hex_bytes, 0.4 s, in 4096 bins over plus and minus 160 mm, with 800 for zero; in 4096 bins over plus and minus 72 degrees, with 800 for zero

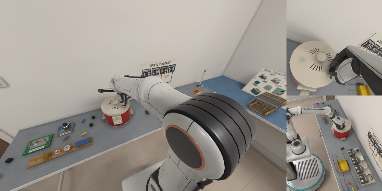R -149 506 552, 0 100 -1, -4 1 100, 17, tips 21 47 177, 34 85 179, 8 84 178, -14 61 79, -31 59 72. Camera 682, 0 61 79, 100 0 0

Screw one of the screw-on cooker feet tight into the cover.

80A8087F97FB801B92FCB800800800800800800800800800800800800800800800
